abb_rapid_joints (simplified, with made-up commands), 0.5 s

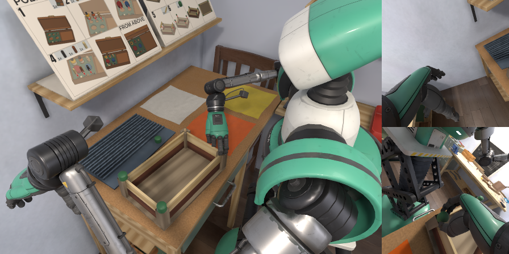R joints 20 65 -32 130 100 -78 -62, 263 -146 910, -8 4 -100, -34 94 7, 21, tips 15 29 124, 24 65 126, 6 64 125, -10 43 56, -22 42 51. L joints 48 41 -6 108 43 -106 17, 522 322 1111, 0 0 -100, -100 0 0, 96, tips 15 12 123, 21 -106 124, 4 -106 125, -13 -107 122, -28 -104 102. Torso joints 285. Base. Camera 146 525 1585, 25 -72 -65, -94 -33 0
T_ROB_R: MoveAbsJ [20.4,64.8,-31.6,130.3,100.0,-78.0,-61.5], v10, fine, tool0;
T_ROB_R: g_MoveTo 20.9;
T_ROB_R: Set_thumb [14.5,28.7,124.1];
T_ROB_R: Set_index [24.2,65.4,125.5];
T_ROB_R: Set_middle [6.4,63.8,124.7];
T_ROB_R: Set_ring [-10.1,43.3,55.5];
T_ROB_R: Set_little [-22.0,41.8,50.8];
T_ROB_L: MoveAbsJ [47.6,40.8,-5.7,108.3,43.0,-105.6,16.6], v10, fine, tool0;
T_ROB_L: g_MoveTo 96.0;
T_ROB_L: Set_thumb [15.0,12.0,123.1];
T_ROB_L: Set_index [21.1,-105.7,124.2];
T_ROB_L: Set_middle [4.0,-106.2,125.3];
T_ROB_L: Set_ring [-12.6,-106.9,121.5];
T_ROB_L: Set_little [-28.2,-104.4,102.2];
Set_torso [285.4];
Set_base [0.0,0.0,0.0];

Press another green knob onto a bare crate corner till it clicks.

T_ROB_R: MoveAbsJ [19.8,64.4,-32.2,129.7,99.1,-77.6,-62.3], v10, fine, tool0;
T_ROB_R: g_MoveTo 5.9;
T_ROB_R: Set_thumb [17.6,44.8,119.6];
T_ROB_R: Set_index [22.2,52.9,121.5];
T_ROB_R: Set_middle [6.5,60.5,123.9];
T_ROB_R: Set_ring [-10.2,43.6,55.4];
T_ROB_R: Set_little [-21.6,41.7,50.8];
T_ROB_L: MoveAbsJ [47.7,40.7,-5.8,108.2,42.9,-105.6,16.6], v10, fine, tool0;
Set_base [0.2,-0.1,0.0];
